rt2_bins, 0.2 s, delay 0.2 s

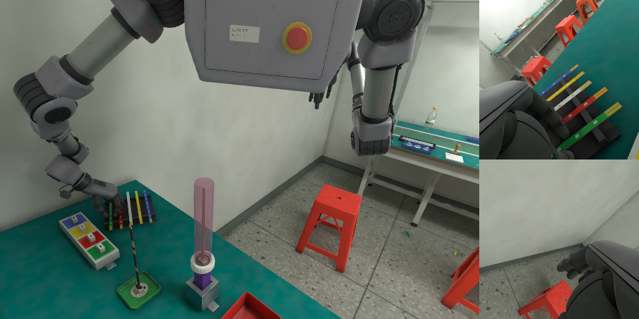R 479 -200 415, 0 0 -100, 100 0 0, 96, tips 15 -12 123, 26 105 124, 5 106 125, -16 106 122, -40 102 103. L 119 493 24, 3 -5 -100, -50 87 -6, 15, tips 15 -32 125, 22 -62 125, 5 -61 125, -11 -40 66, -27 -38 59. Base. Camera -568 -18 643, 89 8 -44, 13 -99 8

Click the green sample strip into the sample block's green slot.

0 128 128 128 128 128 128 0 128 128 128 128 128 128 128 128 128 128 128 128 128 128 128 128 128 128 128 128 128 255 128 126 128 127 131 128 128 131 128 128 128 128 128 128 128 128 128 128
